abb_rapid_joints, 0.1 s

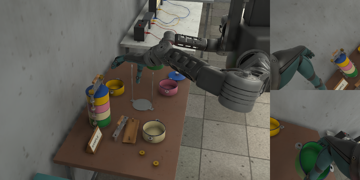R joints -16 41 16 113 16 -77 49, 435 -525 155, 0 -1 -100, 71 -70 0, 96, tips 17 -19 120, 21 114 119, 4 114 122, -13 110 120. L joints 131 60 -123 127 -128 43 -117, 550 158 475, 41 -8 -91, -82 40 -41, 96, tips 15 12 123, 21 -106 124, 4 -106 125, -13 -107 122. Torso joints 408. Base. Camera 430 1193 1125, 7 -81 -58, -100 -8 -1
T_ROB_R: MoveAbsJ [-16.1,40.5,15.7,113.4,15.7,-76.8,48.7], vmax, fine, tool0;
T_ROB_R: g_MoveTo 96.0;
T_ROB_R: Set_thumb [16.8,-18.8,119.8];
T_ROB_R: Set_index [21.4,113.6,119.0];
T_ROB_R: Set_middle [3.9,113.9,121.6];
T_ROB_R: Set_ring [-12.7,110.5,120.0];
T_ROB_L: MoveAbsJ [131.1,60.0,-122.6,127.0,-128.0,42.8,-117.5], vmax, fine, tool0;
T_ROB_L: g_MoveTo 96.0;
T_ROB_L: Set_thumb [15.0,12.0,123.1];
T_ROB_L: Set_index [21.1,-105.7,124.2];
T_ROB_L: Set_middle [4.0,-106.2,125.3];
T_ROB_L: Set_ring [-12.5,-106.9,121.5];
Set_torso [408.5];
Set_base [0.0,0.0,0.0];

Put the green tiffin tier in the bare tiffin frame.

T_ROB_R: MoveAbsJ [-16.6,44.7,16.8,119.3,26.0,-76.5,38.8], vmax, fine, tool0;
T_ROB_R: Set_thumb [11.8,14.2,124.8];
T_ROB_R: Set_index [20.3,88.7,125.1];
T_ROB_R: Set_middle [4.9,95.9,124.6];
T_ROB_R: Set_ring [-11.0,100.3,122.9];
T_ROB_L: MoveAbsJ [131.0,59.9,-122.6,127.0,-128.1,42.8,-117.4], vmax, fine, tool0;
T_ROB_L: Set_thumb [15.0,11.9,123.1];
Set_base [0.0,-0.1,0.0];
